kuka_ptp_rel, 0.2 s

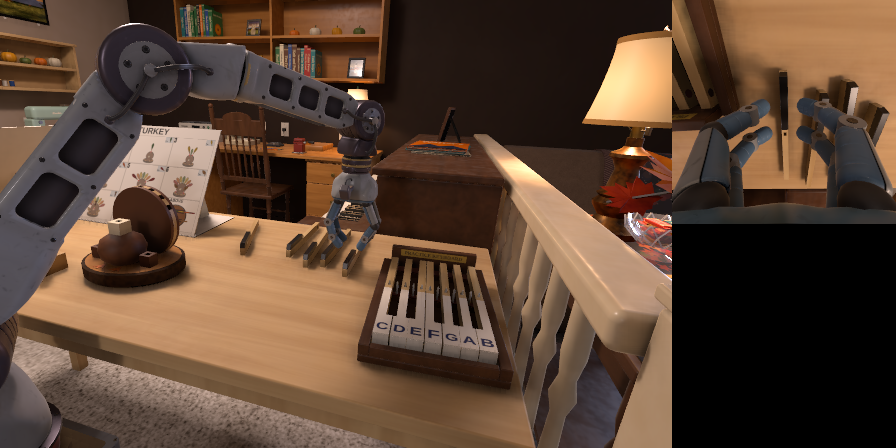R joints 39 32 73 0 76 -130, 801 -391 66, 0 1 -100, -2 100 1, 29, tips 18 -23 147, 18 23 147, -18 23 146, -18 -23 147. Torso joints 116. Camera 77 -564 344, 91 26 -31, 29 -96 3

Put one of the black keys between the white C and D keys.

PTP_REL {A1 -0.09, A2 0.32, A3 1.62, A4 0.00, A5 -1.95, A6 0.08}
GRIP(18.9)
SET_thumb({thumb_x 0.0, thumb_y 4.0, thumb_z 0.0})
SET_index({index_x 0.0, index_y -4.5, index_z 0.0})
SET_middle({middle_x 0.0, middle_y -4.3, middle_z 0.1})
SET_ring({ring_x 0.0, ring_y 4.1, ring_z 0.0})
